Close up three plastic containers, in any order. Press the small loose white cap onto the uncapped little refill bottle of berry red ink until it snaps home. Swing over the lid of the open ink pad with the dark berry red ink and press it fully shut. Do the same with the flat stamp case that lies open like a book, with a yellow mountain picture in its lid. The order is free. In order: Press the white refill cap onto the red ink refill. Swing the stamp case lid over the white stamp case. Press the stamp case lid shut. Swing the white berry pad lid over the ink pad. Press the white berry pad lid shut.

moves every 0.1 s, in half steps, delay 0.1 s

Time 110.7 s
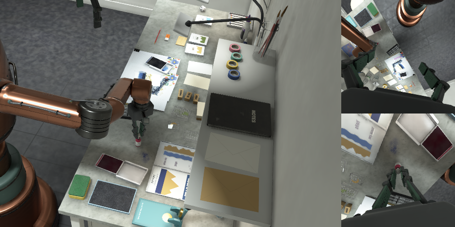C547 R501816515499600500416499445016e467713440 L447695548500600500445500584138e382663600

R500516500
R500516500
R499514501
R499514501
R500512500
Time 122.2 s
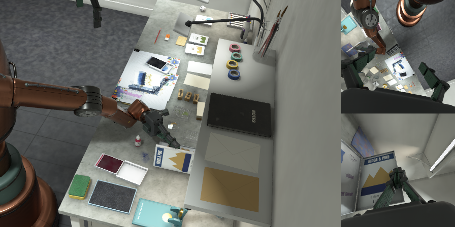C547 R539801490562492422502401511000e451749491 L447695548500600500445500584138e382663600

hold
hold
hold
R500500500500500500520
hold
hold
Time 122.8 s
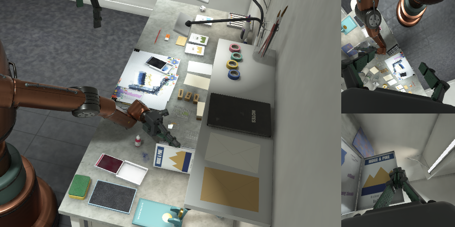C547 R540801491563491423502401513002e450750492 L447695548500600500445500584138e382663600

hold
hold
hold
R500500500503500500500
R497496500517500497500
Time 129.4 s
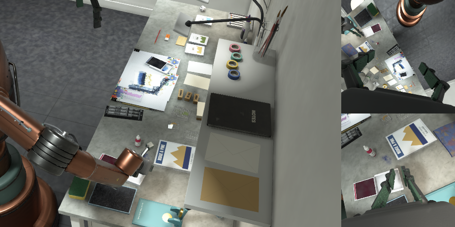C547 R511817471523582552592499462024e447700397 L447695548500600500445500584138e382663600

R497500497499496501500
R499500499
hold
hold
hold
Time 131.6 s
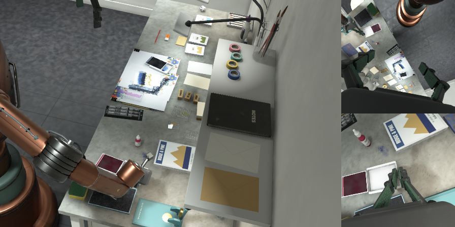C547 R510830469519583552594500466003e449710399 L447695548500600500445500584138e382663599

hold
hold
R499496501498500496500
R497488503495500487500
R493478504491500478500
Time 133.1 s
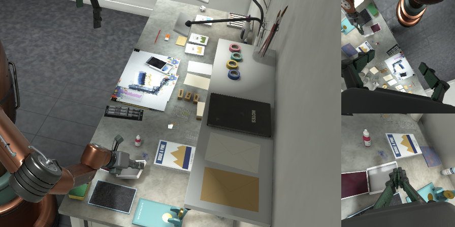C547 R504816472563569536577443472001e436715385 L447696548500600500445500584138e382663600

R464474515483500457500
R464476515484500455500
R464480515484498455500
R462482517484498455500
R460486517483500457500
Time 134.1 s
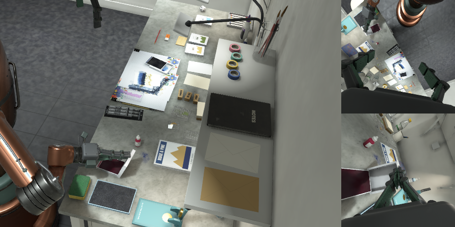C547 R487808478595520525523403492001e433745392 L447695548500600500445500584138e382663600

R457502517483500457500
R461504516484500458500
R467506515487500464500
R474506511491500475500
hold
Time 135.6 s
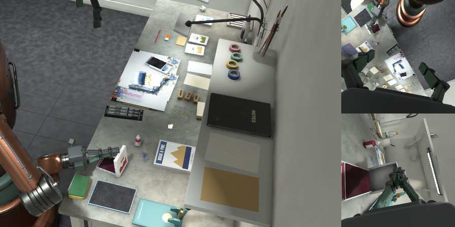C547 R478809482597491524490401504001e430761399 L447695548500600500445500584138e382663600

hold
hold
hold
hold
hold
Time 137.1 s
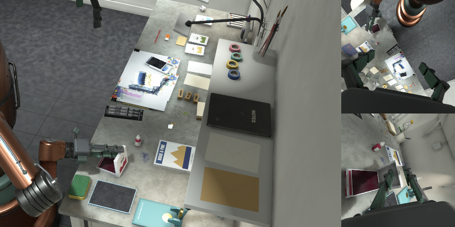C547 R480808481591532526536408487034e433743390 L447695548500600500445500584138e382663600

R508500497517500546500
R506502497517500546500
R500502500517500546500
R493502502519500547500
R485500505519500547500
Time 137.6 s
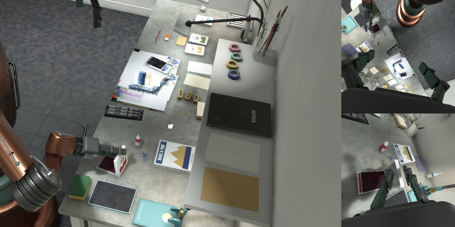C547 R481808480574559532566429476034e435723385 L447695548500600500445500584138e382663600

R475502509517500546500
R464504513516500539500
R454508517511500529500
R444520522506500520500
R436536525506500514500
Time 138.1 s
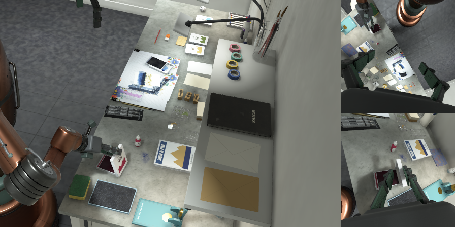C547 R474810483557573538582452470034e434714383 L447695548500600500445500584138e382663600

R437552524505500513500
R446560520503500511500
R455562516505500510500
R468558511503500508500
R479550508503500508500
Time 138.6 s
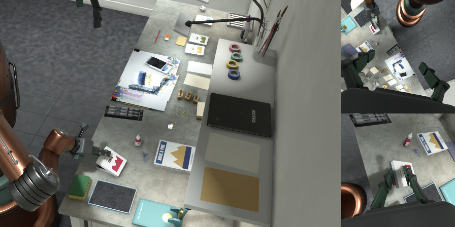C547 R464820487552576540585459468034e434724384 L447695548500600500445500584138e382663600

R487540505503498508500
R490526505506498517500
R487508505511500526500
R489498503514500535500
R494500500514500541500
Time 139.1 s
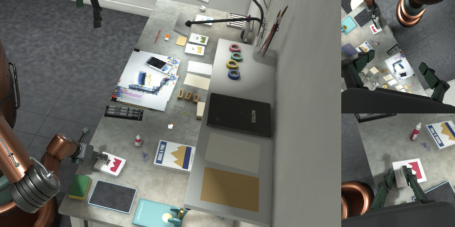C547 R461827488542579544590471467034e434727385 L447695548500600500445500584138e382663600

R501508499513500534500
R504512498508500521500
R503512500
R501512499
hold
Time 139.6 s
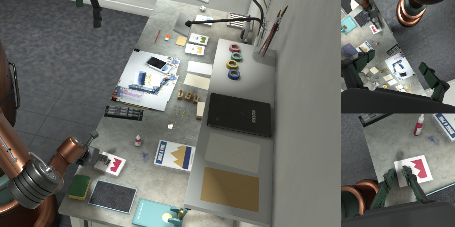C547 R461828488528582550593489466034e435721384 L447695548500600500445500584138e382663600

R503512497
hold
hold
hold
hold
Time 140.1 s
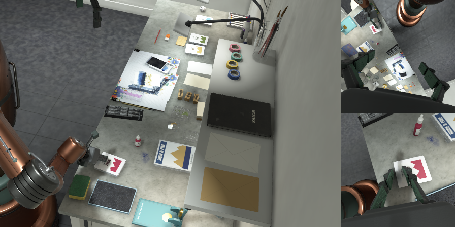C547 R461828488528582550593488466034e435721384 L447695548500600500445500584138e382663600

R500490497
R501464496500500503515
R500428494
R493398493
R485386486
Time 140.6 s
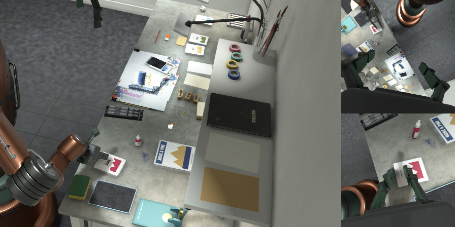C547 R462821487527582550593490466041e435716384 L447695548500600500445500584138e382663600

R482384481
R485402478
R488422481
R491454489500500500500
hold
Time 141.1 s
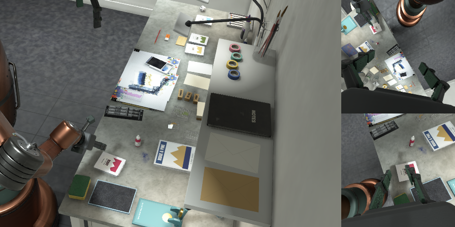C547 R459800483527582550593490466050e429693381 L447695548500600500445500584138e382663599

hold
hold
hold
hold
hold
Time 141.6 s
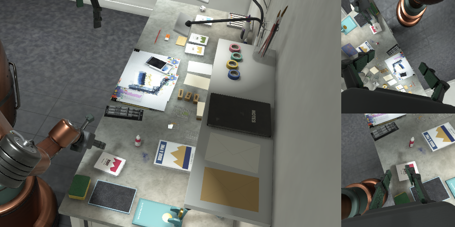C547 R458799483527582550593490466050e428690381 L447695548500600500445500584138e382663600

hold
hold
hold
hold
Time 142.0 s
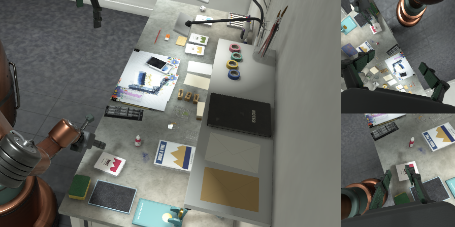C547 R458799483527582550593490466050e428690381 L447695548500600500445500584138e382663600

hold
hold
hold
hold
hold
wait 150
done
